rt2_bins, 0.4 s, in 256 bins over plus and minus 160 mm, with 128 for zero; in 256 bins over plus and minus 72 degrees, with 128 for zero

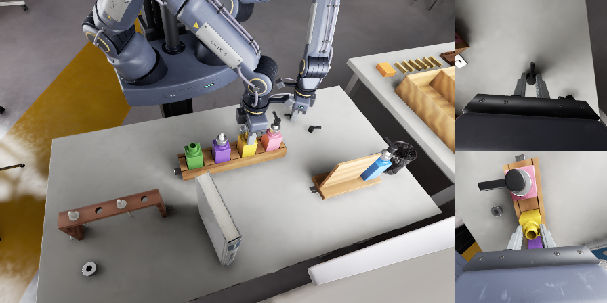R 460 69 111, 0 0 -100, 97 -25 0, 35. L 387 319 16, 0 0 -100, -77 64 0, 18. Base. Camera 826 -215 693, -48 28 -83, 44 90 5

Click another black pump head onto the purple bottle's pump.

0 128 128 134 128 128 128 139 128 128 129 128 128 128 240 128 128 128
